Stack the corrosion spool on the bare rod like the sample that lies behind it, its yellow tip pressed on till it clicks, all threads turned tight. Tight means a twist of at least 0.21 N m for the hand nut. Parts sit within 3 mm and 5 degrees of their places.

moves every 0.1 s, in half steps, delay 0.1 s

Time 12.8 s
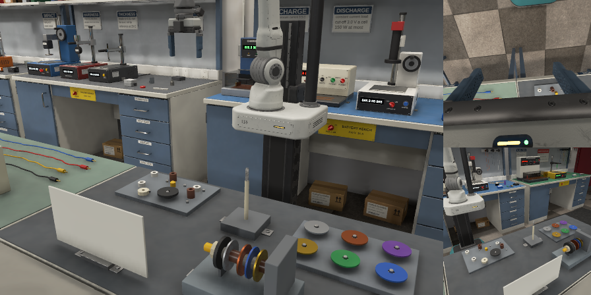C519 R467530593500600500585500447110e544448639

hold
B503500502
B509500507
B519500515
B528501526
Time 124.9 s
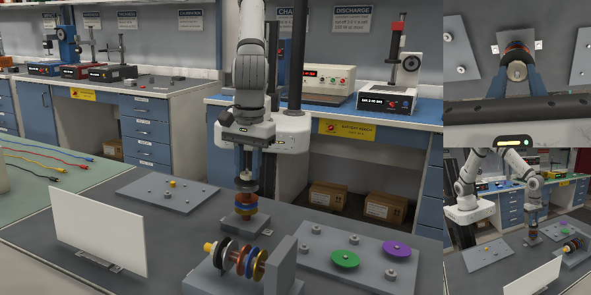C519 R514584443500600500426500568031e521475521

R500498500500618500500
R500498502500618500500
R498498502500618502500
R498500502500620502500
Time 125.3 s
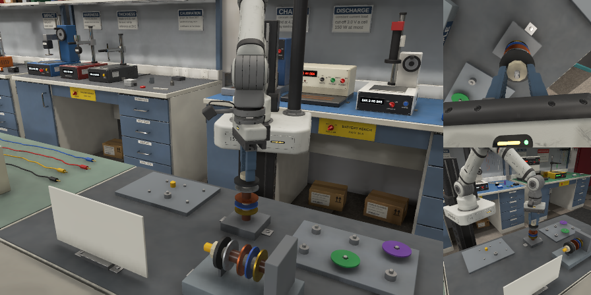C519 R514584443500600500500500600031e521475521

R498500502500620502500
R499500504500618502500
R499500504500618502500
R499500504500618502500
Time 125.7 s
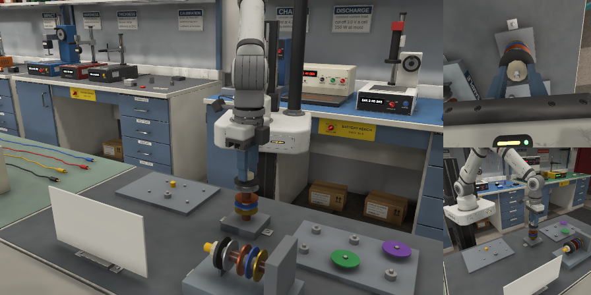C519 R514584443500600500573500568031e521475521

R499500504500620502500
R501500506500620502500
R501500506500618502500
R501500506500618502500
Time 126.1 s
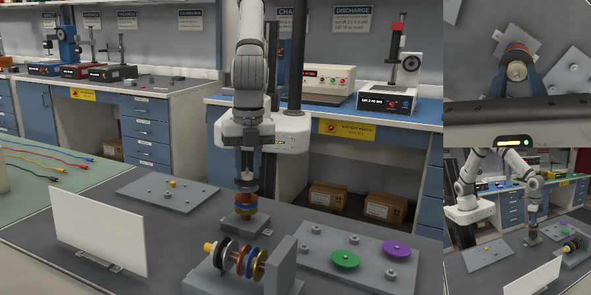C519 R514584443500600499600500492031e521475521

R501500506502618502500
R503500505502618502500
R503500505502618500500
R503500505502620500500
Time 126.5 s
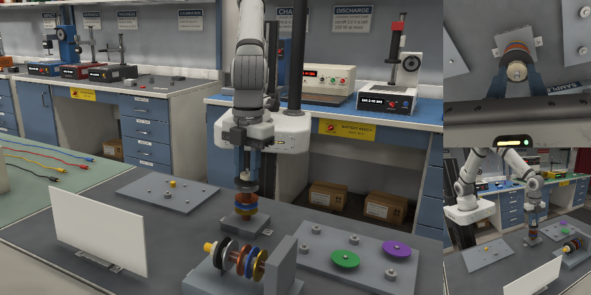C519 R513584443500600499562499421031e521475521

R503500505502620500500
R505500503502618500500
R505500503502618500500
R505500503502618500500
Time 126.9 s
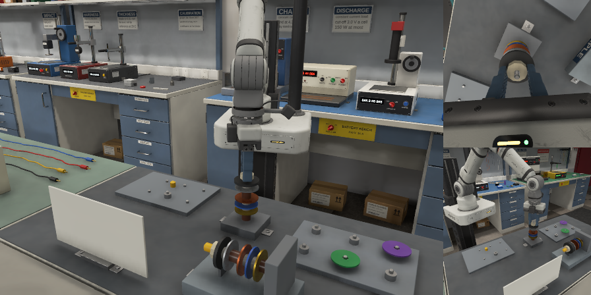C519 R513584443500600499483499401031e521475521

R505500503502618500500
R504500501500618500500
R504500501500620500500
R504500501500620500500
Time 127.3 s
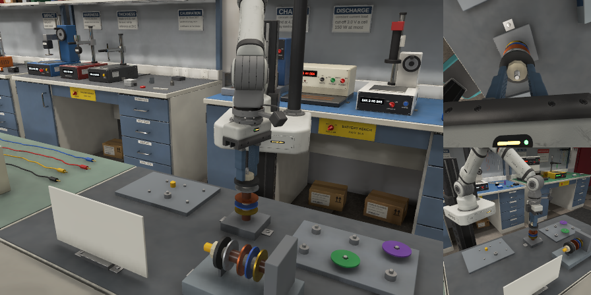C519 R513584443500600500416500446031e521475521

R502500502500594500500
R502500500500550500500
hold
hold
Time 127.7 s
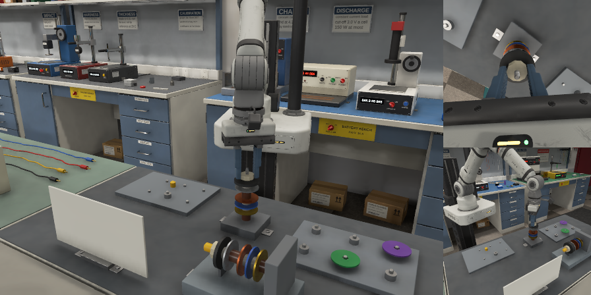C519 R514584443500600500401500486031e521475521

hold
R502500500500500500512
hold
hold
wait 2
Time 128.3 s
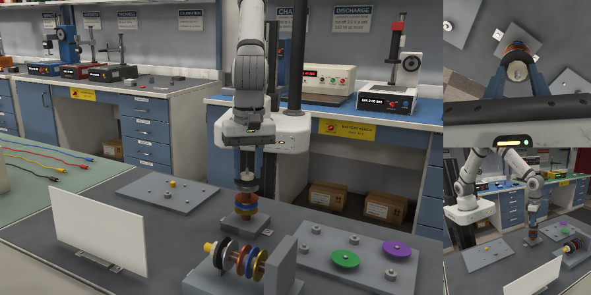C519 R514584443500600500401500486043e521475521

hold
R500498502500478500500
R500498502500442500500
R500498500500412500500
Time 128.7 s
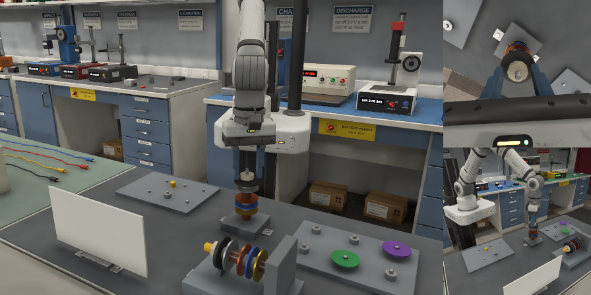C519 R514584443500600500403500476043e521475521

R500500500500400500500
R500500500502398498500
R500500500502400498500
R500500500500400500500
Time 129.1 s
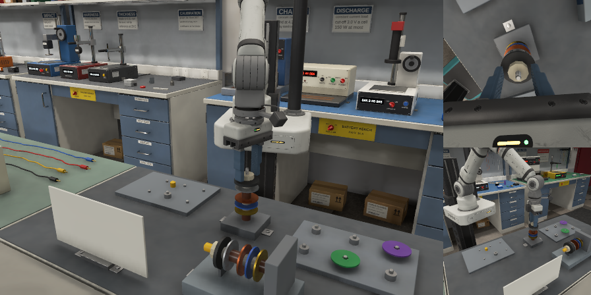C519 R514584443500600500440500420043e521475521

R500500500500400500500
R500498502500398500500
R498500500500398500500
R500500500500420500500
